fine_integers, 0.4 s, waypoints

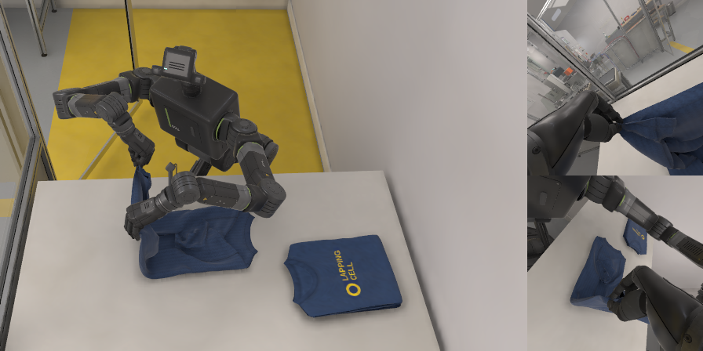R 408 63 1090, 25 -8 -96, -44 88 -19, 0, tips 15 39 124, 16 54 125, 7 46 63, -10 43 55, -22 42 50. L 600 223 1089, 18 -15 -97, -74 63 -24, 0, tips 14 -43 124, 22 -51 126, 2 -49 126, -13 -47 121, -27 -49 109. Base. Camera 1244 970 2465, -57 -31 -76, -55 83 8
40764,6344,108970,-6938,28193,-1991,0,1542,3886,12356,1625,5440,12506,676,4562,6251,-978,4300,5547,-2185,4232,5038,60021,22348,108897,-12756,27381,-3240,0,1397,-4254,12397,2170,-5131,12590,159,-4915,12628,-1294,-4723,12120,-2750,-4888,10934,0,0,0

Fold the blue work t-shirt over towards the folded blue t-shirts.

38078,9383,109593,-7690,28088,-2205,0,1662,5167,11884,1827,4088,11973,671,4534,6194,-987,4311,5532,-2220,4238,5015,57371,25293,109653,-12143,27704,-3317,0,1901,-7549,10618,1876,-2994,11544,475,-3851,11987,-1291,-4706,12111,-2756,-4881,10934,18,-2,-3
